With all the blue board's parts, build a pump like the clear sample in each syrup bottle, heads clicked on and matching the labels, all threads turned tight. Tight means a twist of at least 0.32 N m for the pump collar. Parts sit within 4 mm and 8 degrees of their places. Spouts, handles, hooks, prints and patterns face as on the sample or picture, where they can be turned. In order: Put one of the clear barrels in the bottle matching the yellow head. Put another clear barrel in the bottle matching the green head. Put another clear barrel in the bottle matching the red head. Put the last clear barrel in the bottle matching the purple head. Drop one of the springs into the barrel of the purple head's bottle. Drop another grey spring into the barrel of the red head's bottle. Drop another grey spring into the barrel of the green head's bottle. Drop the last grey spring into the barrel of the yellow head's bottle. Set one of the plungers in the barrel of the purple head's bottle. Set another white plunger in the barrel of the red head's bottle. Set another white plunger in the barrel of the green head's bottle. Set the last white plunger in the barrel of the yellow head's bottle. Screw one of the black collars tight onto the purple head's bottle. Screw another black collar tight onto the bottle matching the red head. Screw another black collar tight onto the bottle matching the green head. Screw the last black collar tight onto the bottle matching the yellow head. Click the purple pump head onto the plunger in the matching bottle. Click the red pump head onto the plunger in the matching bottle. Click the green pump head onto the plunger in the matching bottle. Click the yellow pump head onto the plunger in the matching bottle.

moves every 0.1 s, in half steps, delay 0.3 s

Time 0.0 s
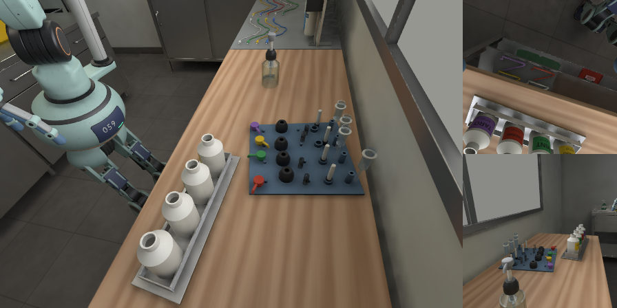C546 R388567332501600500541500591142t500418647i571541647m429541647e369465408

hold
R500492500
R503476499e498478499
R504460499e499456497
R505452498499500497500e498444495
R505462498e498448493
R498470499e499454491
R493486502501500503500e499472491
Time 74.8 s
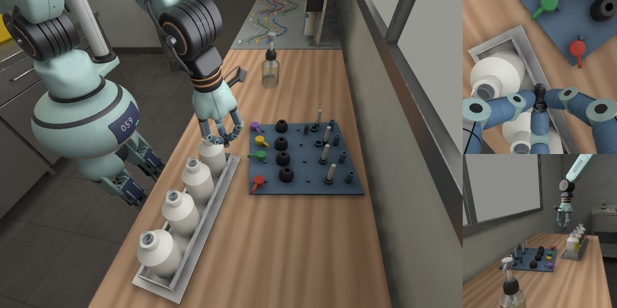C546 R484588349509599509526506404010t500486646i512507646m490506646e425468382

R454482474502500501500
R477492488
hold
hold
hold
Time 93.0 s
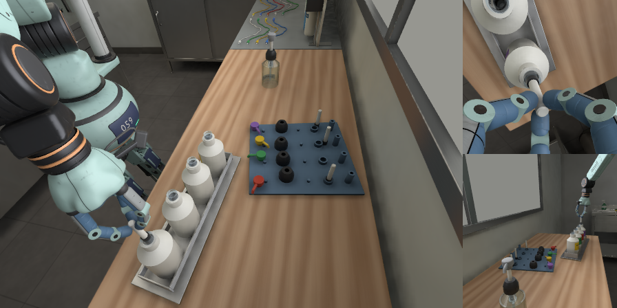C546 R451583295515598488533484407008t500489646i511506646m489506646e409469363

hold
Rt500504498i496498498m505497497
R500500500t500501499i499499499m502499499
Rt500499500i501501500m499501500
R500496500t500497500i503502500m497502500
R500480500t500495500i504502500m496502500
R502462501t500497500i502501500m498501500
R513456506t500493500i505503500m495502500
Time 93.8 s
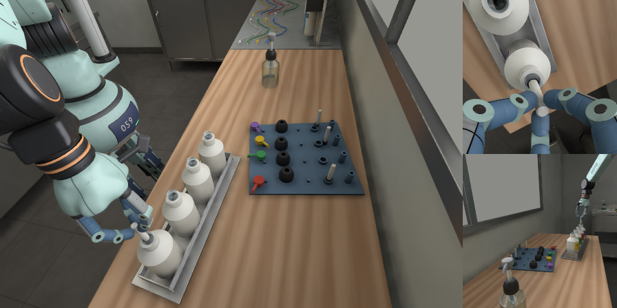C546 R451585295515598488533484407009t500489646i512506646m489507646e409470362

R529460514i503502500
R555474525499498497500
R574490536
R587502543499498497500
R591512544499498496500
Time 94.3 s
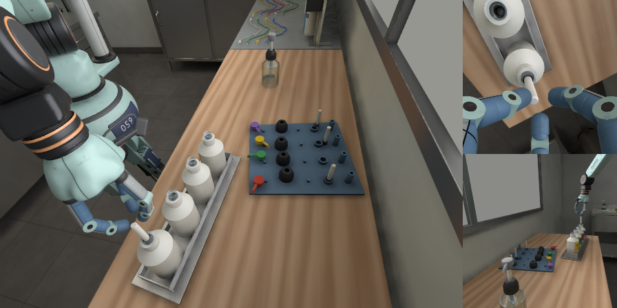C546 R454576296515598488533484407022t500481646i517509646m484509646e408467367

R592520547
R591522544499498496500
R591524544499496496500
R589526543
R588528545499498496500
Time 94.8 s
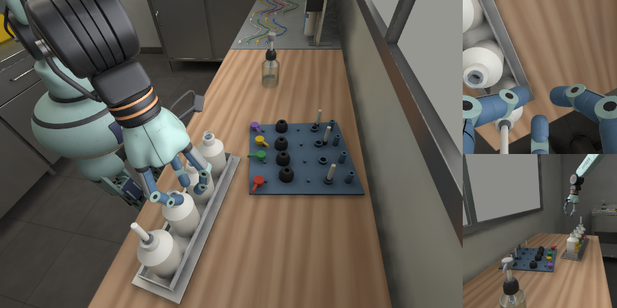C546 R480578309518598488534482408025t500479646i517510646m482510646e420471371

R588530545499498496500
R589530543499496496500
R587532543499496496500
R587532543499498496500
R587532543499498496500
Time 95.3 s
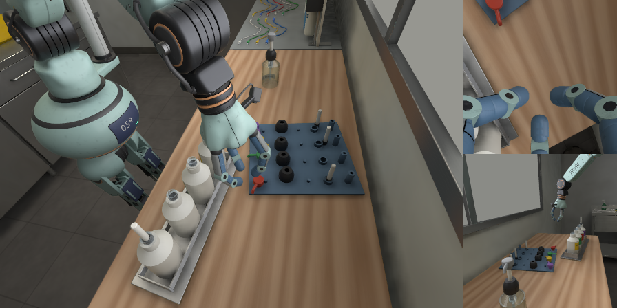C546 R505585321521597488536481409025t500479646i517510646m482510646e434480374

R587534543499498496500
R588536545499498496500
R587534543499496496500
R587534543498496495500
R585536542
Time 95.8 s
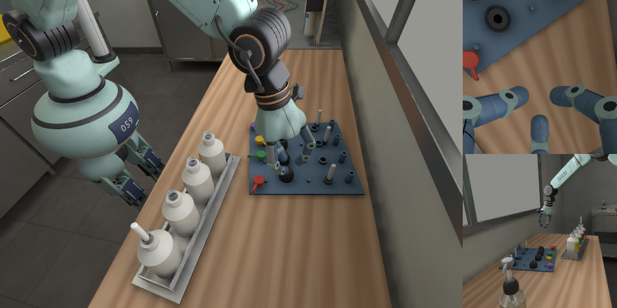C546 R526593331524596488537479409025t500479646i517510646m482510646e445491376

R581534541499498496500
R564526530499498496500
R542518519
R520510509
hold
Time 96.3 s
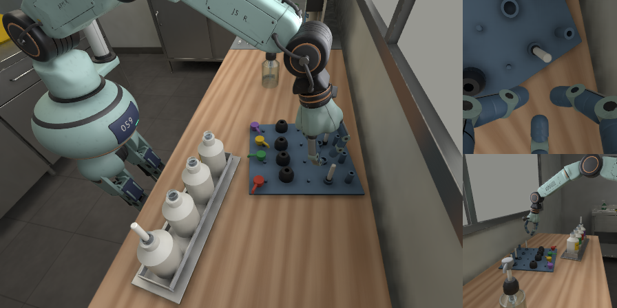C546 R550603343526596488539478411025t500479646i517510646m482510646e458512381

hold
hold
R505516498
R510532495
R511544493501500498500
